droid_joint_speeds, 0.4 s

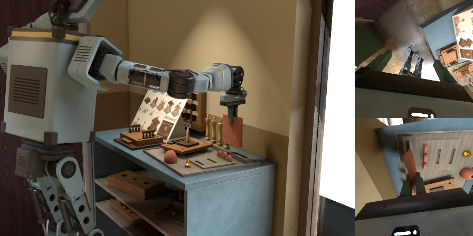R joints 67 67 -49 67 74 -95 99, 452 -610 179, 0 -1 -100, -97 25 -1, 10. L joints 126 62 -85 118 116 -108 88, 334 293 421, 0 0 -100, 46 -89 0, 110. Torso joints 511. Base. Camera -1262 -1600 610, 78 59 -21, 60 -80 0

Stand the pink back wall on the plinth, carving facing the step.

[-0.07, 0.14, 0.03, 0.57, 0.13, -0.11, -0.27, 1.00, 0.00, 0.00, 0.00, 0.00, 0.00, 0.00, 0.00, 0.00, 0.000, 0.000, 0.000, 0.000]
